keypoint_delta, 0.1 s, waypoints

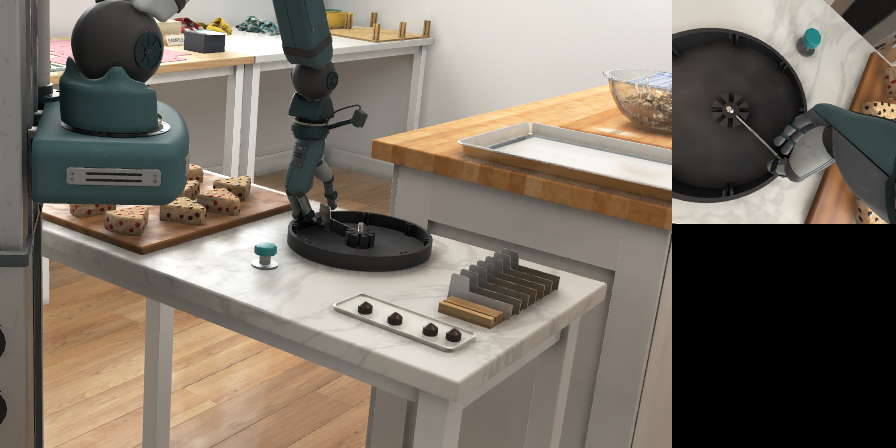R 20 495 1660, 44 80 40, -60 60 -54, 19, tips 15 28 125, 24 65 125, 7 60 123. Base. Camera 534, 2 30 95, 100 -8 0

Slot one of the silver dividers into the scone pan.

R497496502508494503498504496t500500500i500502500m499515502 B501500500
